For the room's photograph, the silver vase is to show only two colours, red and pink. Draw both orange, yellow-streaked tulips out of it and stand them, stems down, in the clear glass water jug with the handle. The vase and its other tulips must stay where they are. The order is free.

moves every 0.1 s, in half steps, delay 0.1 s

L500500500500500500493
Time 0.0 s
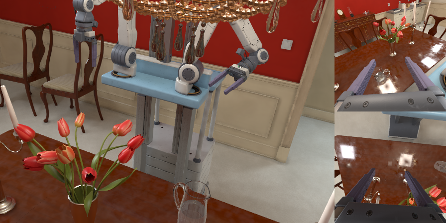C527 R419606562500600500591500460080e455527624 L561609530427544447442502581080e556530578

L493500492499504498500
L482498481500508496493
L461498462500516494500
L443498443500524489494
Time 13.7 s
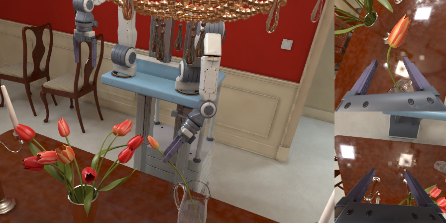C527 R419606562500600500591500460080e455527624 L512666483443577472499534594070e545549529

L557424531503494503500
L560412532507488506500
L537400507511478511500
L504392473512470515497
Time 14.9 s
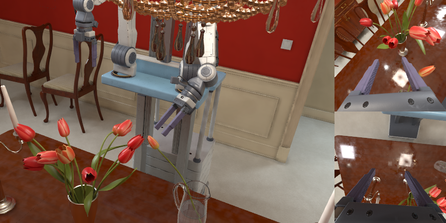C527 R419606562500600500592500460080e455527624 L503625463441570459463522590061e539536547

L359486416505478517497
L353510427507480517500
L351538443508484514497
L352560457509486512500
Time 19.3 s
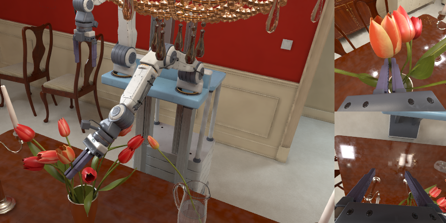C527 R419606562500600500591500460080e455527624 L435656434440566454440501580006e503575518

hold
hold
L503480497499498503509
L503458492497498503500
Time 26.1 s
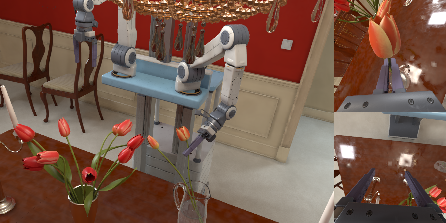C527 R419606562500600500591500460080e455527624 L533669494436564456485546588006e569555530

hold
hold
hold
L500500500500500500540
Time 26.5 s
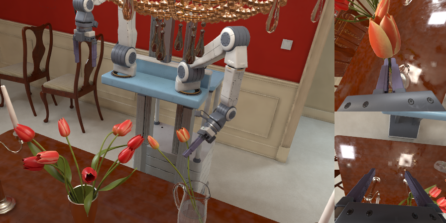C527 R419606562500600500591500460080e455527624 L533670494437564456485546588006e569556529

L500500500500500500540
L500498500500500500540
L500498500500500500525
hold
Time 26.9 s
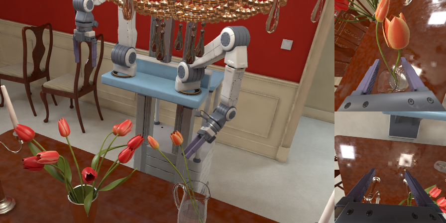C527 R419606562500600500591500460080e455527624 L533670494437564456485546588057e569556529

hold
L505496502
L512488508
L526476518
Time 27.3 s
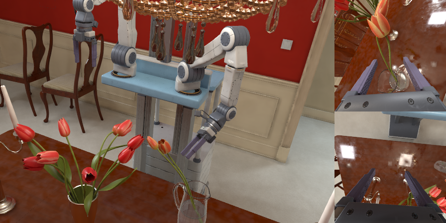C527 R419606562500600500591500460080e455527624 L533669494437564456485546588070e569556529

L539462528
L551450536
L562438542
L565434545
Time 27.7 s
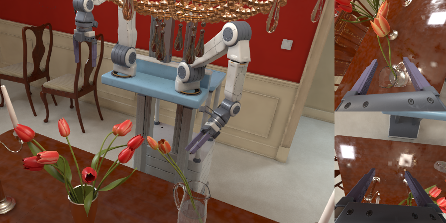C527 R419606562500600500591500460080e455527624 L538664497437564456485546588070e571552536

L564436543
L554446539
L544458530
L530472521
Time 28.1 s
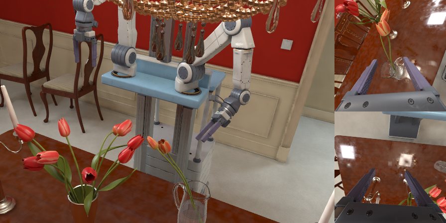C527 R419606562500600500591500460080e455527624 L548654504437564456485546588070e573544548

L517484510
hold
hold
hold
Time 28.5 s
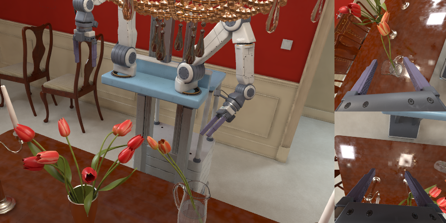C527 R419606562500600500591500460080e455527624 L552651507437564456485546588070e573542553

hold
hold
hold
hold
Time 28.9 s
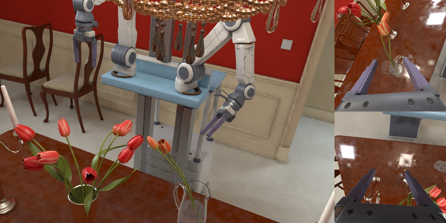C527 R419606562500600500591500460080e455527624 L552651507437564456485546588070e573542553

hold
hold
hold
hold
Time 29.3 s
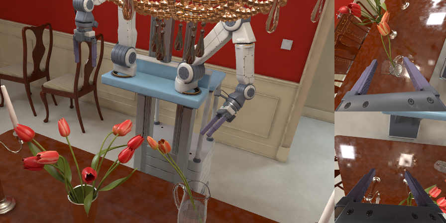C527 R419606562500600500591500460080e455527624 L552651507437564456485546588070e573542553

hold
hold
hold
hold
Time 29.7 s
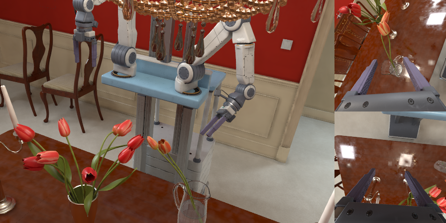C527 R419606562500600500591500460080e455527624 L552651507437564456485546588070e573542553

hold
hold
hold
hold
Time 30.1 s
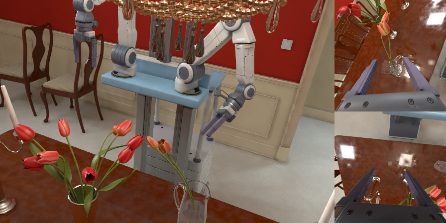C527 R419606562500600500591500460080e455527624 L552651507437564456485546588070e573542553

done
